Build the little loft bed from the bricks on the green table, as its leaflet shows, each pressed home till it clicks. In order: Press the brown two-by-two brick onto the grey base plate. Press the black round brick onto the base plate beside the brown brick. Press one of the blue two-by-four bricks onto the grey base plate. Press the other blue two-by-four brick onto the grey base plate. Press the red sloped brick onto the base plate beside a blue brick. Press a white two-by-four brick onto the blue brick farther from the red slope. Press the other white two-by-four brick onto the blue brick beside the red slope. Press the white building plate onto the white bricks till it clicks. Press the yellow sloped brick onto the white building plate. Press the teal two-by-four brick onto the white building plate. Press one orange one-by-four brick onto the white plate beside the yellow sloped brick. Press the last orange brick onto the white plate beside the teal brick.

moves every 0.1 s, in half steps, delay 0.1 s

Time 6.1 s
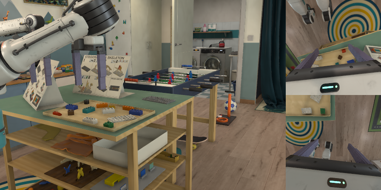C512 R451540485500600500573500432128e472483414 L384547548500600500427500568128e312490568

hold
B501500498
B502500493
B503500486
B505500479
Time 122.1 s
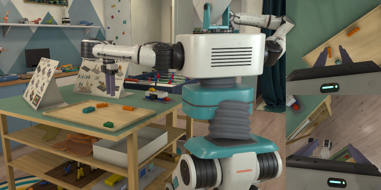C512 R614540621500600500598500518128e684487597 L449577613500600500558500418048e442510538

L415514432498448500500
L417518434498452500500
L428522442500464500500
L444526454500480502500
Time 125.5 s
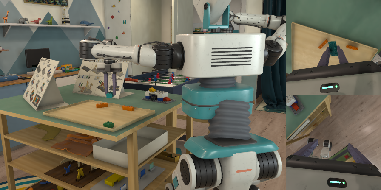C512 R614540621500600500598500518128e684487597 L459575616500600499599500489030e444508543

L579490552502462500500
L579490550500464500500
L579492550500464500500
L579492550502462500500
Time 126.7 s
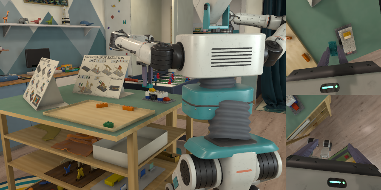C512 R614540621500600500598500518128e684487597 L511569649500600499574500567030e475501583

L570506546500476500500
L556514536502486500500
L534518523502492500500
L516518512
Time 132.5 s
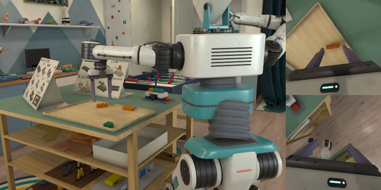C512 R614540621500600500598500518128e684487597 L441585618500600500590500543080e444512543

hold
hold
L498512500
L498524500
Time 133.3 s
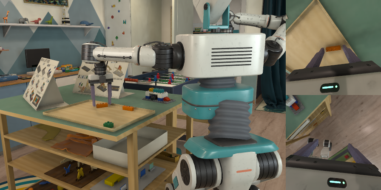C512 R614540621500600500598500518128e684487597 L441592618500600500590500543080e444514544

L500502500
hold
hold
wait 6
L500486498
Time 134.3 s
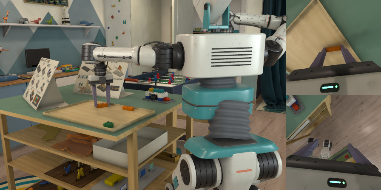C512 R614540621500600500598500518128e684487597 L441592618500600500590500543062e444514544

L502468502
L514444512500498500500e504478510
L530434524500496500500e509468519
L555444542500492500500e516474540
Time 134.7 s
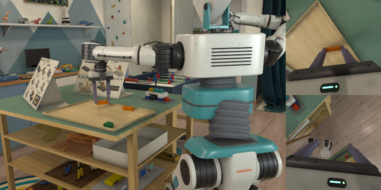C512 R614540621500600500598500518128e684486597 L443583620500600500590500544062e444509545

L576462557498486500500e525486559
L585476566498484500500e533486568
L587484567500484500500e539486571
L590486569502482500500e543488568
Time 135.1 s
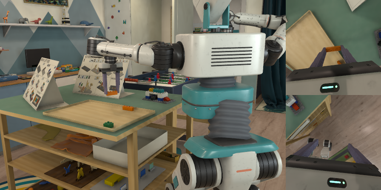C512 R614540621500600500598500518128e684487597 L459576632500600499585501552062e452506559

L588486569502482500500e549490569
L587486567500484500500e557490568
L587486567500484500500e565492569
L587484567502482500500
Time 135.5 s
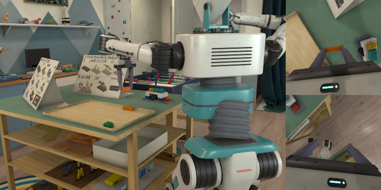C512 R614540621500600500598500518128e684486597 L476573644500600499578501562062e461505571

L587486567502482500500
L587488567502484500500
L585492566500484500500
L574500557502488500500
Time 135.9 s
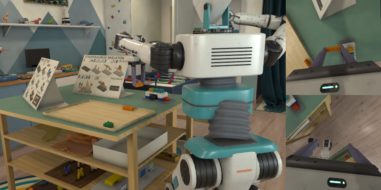C512 R614540621500600500598500518128e684486597 L498570661500600499569500573062e485504589

L560510547502492500500
L535516531
L516518514
L503512506
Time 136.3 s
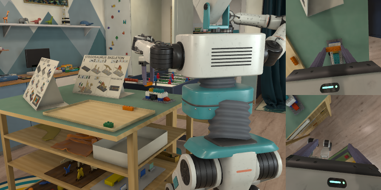C512 R614540621500600500598500518128e684487597 L509572669500600499565500576062e499508595

hold
hold
hold
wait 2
L500512500
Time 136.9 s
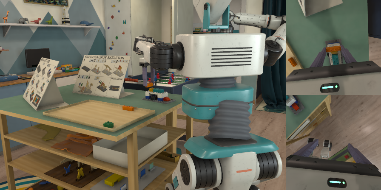C512 R614540621500600500598500518128e684487597 L509573669500600500565500576062e499508595

L500524500
L502528500
L504522497
L502518498
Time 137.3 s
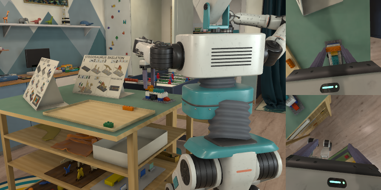C512 R614540621500600500598500518128e684487597 L510578669500600500565500576062e498510595

L500512500
L500506500
hold
hold
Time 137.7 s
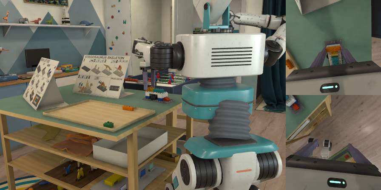C512 R614540621500600500598500518128e684487597 L510579669501600500565499576062e497511595

L500500502
L500498502
hold
hold
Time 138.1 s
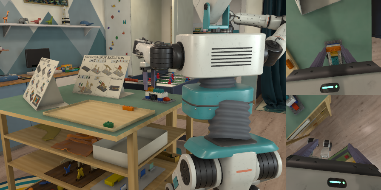C512 R614540621500600500598500518128e684487597 L510579669500600500565500576062e498511595

L500502500
L500506500
L500512500
L500522500
L500532500
L500538500
L500540500
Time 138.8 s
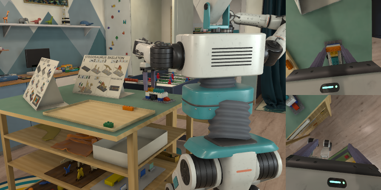C512 R614540621500600500598500518128e684486597 L510580669500600500565500576062e499512595

hold
hold
L500522500
L500506500500500500512
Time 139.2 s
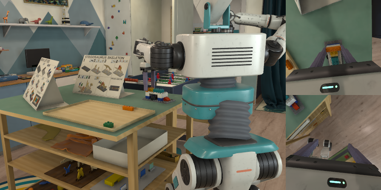C512 R614540621500600500598500518128e684487597 L510580669500600500565500576062e499512595

L500502500
hold
hold
hold
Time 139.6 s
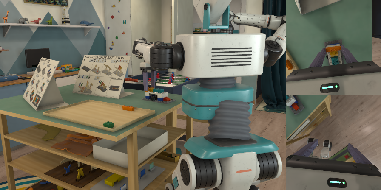C512 R614540621500600500598500518128e684487597 L510580669500600500565500576074e498512595

hold
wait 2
L500486500
L500472498500500500506
L494458485500506500500
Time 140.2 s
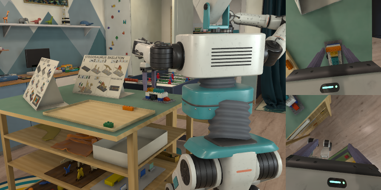C512 R614540621500600500598500518128e684487597 L510578669500600500565500576074e498510595

L485456468500512500500
L473468445500528500500
L468488424498544500500
L464504413498552498500
